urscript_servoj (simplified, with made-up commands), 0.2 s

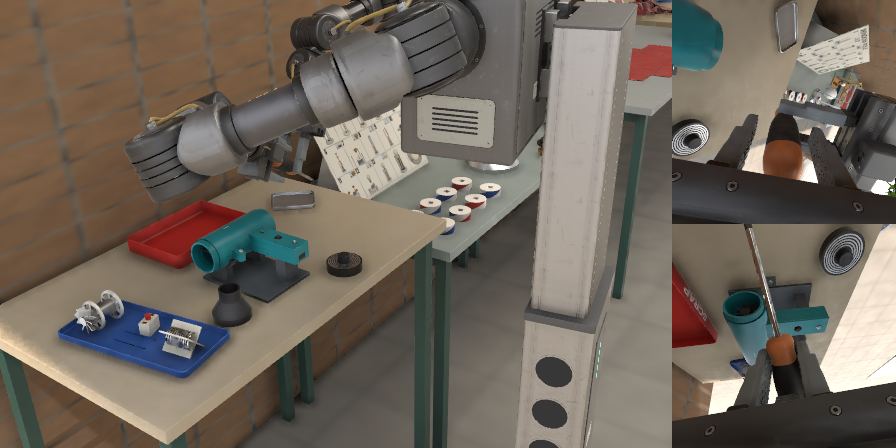R joints 81 32 -97 108 -50 -2 72, 480 -68 206, 0 53 -85, -100 0 0, 28. L joints 66 27 -85 102 -37 0 -27, 481 -41 223, 0 -81 -58, 1 -58 81, 56. Torso joints 885. Base. Camera -285 1199 791, 42 -80 -44, -90 -44 -4
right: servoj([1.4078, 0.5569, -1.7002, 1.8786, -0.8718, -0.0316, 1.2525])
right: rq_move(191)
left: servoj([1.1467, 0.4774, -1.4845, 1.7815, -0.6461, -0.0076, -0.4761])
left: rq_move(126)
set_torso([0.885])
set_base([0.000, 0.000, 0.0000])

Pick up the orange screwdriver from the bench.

right: rq_move(255)
left: servoj([1.1429, 0.4676, -1.4864, 1.7740, -0.6428, -0.0146, -0.4782])
set_base([0.000, 0.000, -0.0001])
